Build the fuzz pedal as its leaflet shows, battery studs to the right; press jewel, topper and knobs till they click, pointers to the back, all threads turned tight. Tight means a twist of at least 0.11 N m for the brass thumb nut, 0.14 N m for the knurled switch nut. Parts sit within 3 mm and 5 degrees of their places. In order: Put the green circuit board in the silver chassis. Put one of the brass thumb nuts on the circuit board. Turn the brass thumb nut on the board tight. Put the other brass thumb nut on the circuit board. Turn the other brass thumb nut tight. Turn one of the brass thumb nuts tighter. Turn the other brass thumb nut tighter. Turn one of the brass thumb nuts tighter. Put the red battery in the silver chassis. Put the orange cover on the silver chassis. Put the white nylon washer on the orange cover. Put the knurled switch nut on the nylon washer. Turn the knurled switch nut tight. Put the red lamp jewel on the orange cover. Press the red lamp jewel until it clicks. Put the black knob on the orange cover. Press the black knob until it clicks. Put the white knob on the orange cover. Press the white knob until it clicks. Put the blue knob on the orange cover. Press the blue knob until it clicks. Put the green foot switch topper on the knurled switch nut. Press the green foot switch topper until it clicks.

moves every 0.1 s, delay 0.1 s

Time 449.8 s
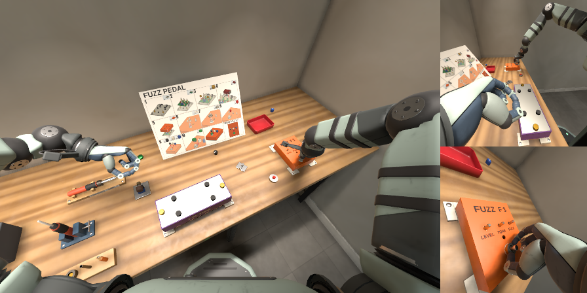C551 R587651353500600500564500577008t510525591i515554592m505537553r492536547e579545296 L438603307550567444425500434000t514467590i517458592m506463557r492465551e394528265 E500552

Rt499500500i501500500
Rt500499500i501501500
Rt500498500i501501500
Ri500501500
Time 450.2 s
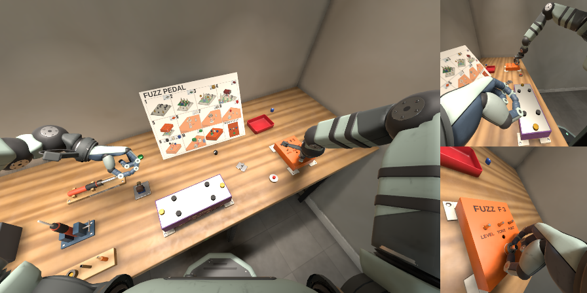C551 R587651353501600500564500576010t509524590i516555592m505537553r492536547e579545296 L438603307550567444425500434000t514467590i517458592m506463557r492465551e394528265 E500552

Rt499496500i500504500
Ri500505500
Rt501498500i500503500m500500501r500499501
R500499499t503499500i499501500m500499505r500499504
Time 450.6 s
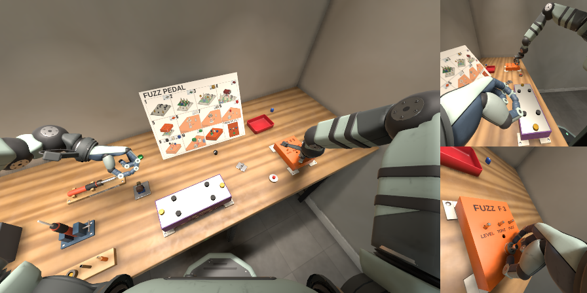C551 R587651353500600500564500576015t509520590i516560592m505537553r492536547e579545296 L438603307550567444425500434000t514467590i517458592m506463557r492465551e394528265 E500552

R500499499t504500500m500499506r500499505
Rt504500500i499499500m500499506r500499505
Rm500500504r500499504
Rm500500503r500499504
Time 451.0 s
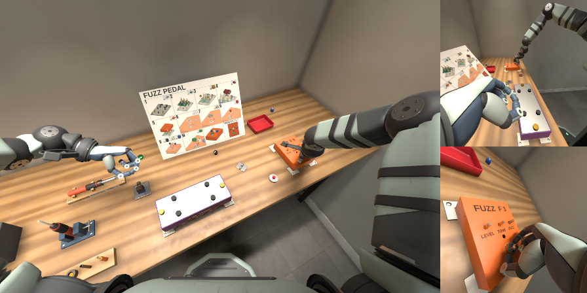C551 R587651353500600500564500576015t513520591i514559592m505536560r492535553e579545296 L438603307550567444425500434000t514467590i517458592m506463557r492465551e394528265 E500552

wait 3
R501500499
hold
hold
R501497498
R501494498
